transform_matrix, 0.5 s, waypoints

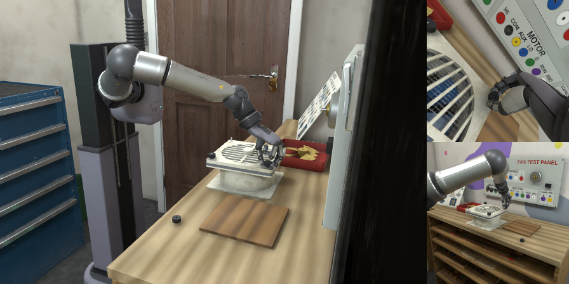R 595 -190 109, -1 0 -100, 100 0 -1, 15, tips 11 25 104, 20 52 105, 5 53 105, -9 36 47. Base. Camera 777 -1035 463, -36 87 -33, 92 38 0
matrix: -0.005 1.000 -0.006 0.595 1.000 0.005 0.000 -0.190 0.000 -0.006 -1.000 0.109; gripper: 0.015; thumb: 0.011 0.025 0.104; index: 0.020 0.052 0.105; middle: 0.005 0.053 0.105; ring: -0.009 0.036 0.047
base: 0.000 0.000 0.000

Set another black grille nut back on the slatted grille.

matrix: 0.904 0.428 0.000 0.596 0.428 -0.904 0.003 -0.191 0.001 -0.003 -1.000 0.110; gripper: 0.000; thumb: 0.013 0.036 0.100; index: 0.019 0.047 0.103; middle: 0.004 0.044 0.101
